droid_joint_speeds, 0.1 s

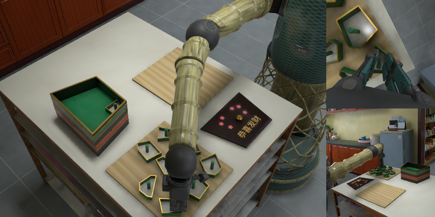R joints 99 8 65 41 -66 -82 -94, 1014 -49 58, -1 0 -100, 83 56 -1, 22. Torso joints 568. Base. Camera 1444 212 1049, -54 -40 -74, -60 80 0

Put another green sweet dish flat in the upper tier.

[0.01, 0.02, 0.00, 0.04, 0.00, 0.01, 0.01, 0.98, 0.000, 0.000, 0.000, 0.00]
